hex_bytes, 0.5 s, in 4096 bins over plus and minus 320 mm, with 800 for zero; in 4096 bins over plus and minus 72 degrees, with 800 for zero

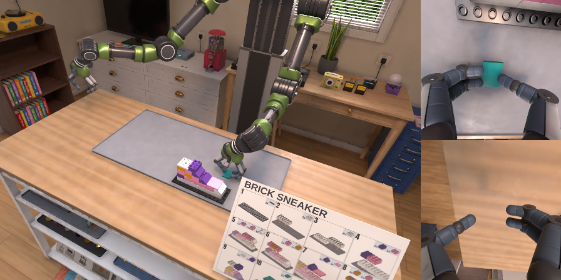R -580 686 1215, -3 100 1, 97 3 -25, 47, tips 0 -33 130, 12 32 131, -12 31 131. L 135 792 793, -2 100 1, -89 -3 46, 21, tips 0 19 129, 12 -19 131, -12 -19 131. Base. Camera 1662, 5 61 79, 100 -8 0

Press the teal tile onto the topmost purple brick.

8008008008008008009FE8008008008008008008008008008258266EB800800800F3C800800800800800800800800800800800800
